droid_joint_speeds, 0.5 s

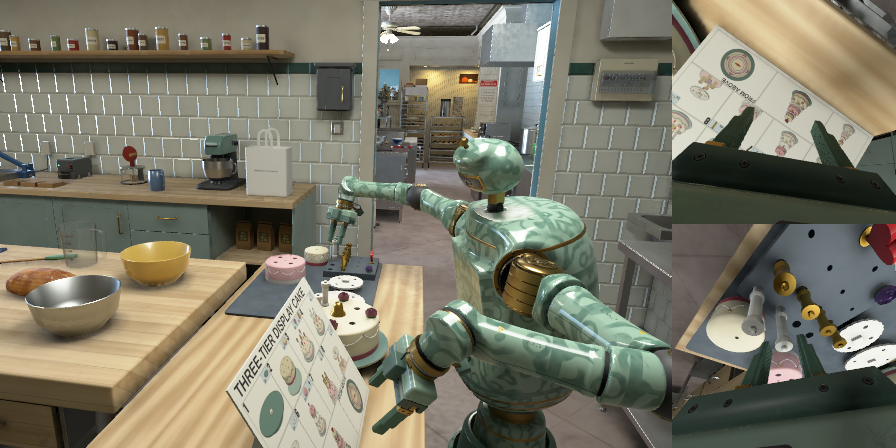R joints 117 76 -109 52 149 -102 -45, 489 -625 116, 25 30 -92, -77 64 0, 36. L joints 110 108 -93 132 115 -71 49, 401 401 134, 51 -28 -81, -3 94 -34, 80. Torso joints 258. Base. Camera 473 1105 637, 1 -97 -26, -100 -1 1

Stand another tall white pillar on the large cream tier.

[-0.04, 0.00, 0.00, -0.01, 0.00, 0.04, -0.03, 0.68, 0.00, 0.00, 0.00, 0.00, 0.00, 0.00, 0.00, 0.27, 0.000, 0.000, 0.000, 0.000]
